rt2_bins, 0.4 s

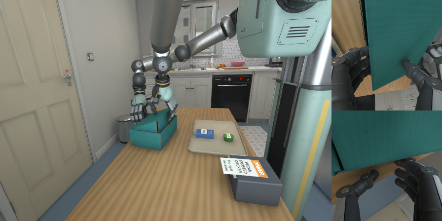R 601 -68 45, -9 48 -87, 35 83 43, 30, tips 0 -25 144, 23 23 146, 0 23 146, -23 23 146. L 484 -2 116, 6 -28 -96, 95 -29 15, 58, tips 0 38 145, 23 -37 146, 0 -37 146, -23 -37 147. Base. Camera 425 684 359, 6 -95 -32, -100 -5 -4

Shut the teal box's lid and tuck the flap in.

0 128 128 128 128 128 128 195 128 128 128 128 128 128 128 128 128 128 128 128 126 129 127 126 123 130 145 128 128 128 128 128 128 128 129 128 128 129 127 128 128 128
